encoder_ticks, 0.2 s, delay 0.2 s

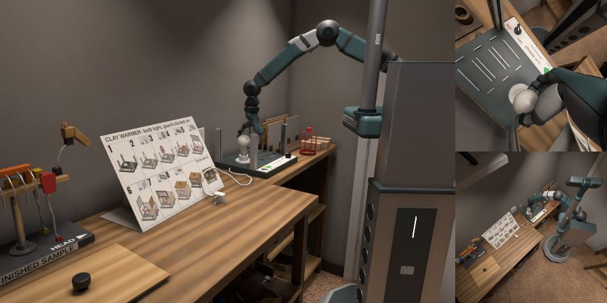R joints -79 53 79 47 -166, 203 594 119, 26 55 -80, -34 -72 -60, 55, tips 14 9 124, 21 79 125, 4 78 125. Torso joints 778. Base. Camera -1246 591 471, 96 5 -27, 6 -100 0
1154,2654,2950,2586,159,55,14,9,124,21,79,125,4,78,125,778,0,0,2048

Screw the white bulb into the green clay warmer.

1139,2687,2885,2626,490,40,16,23,123,20,69,124,4,72,124,778,0,0,2048
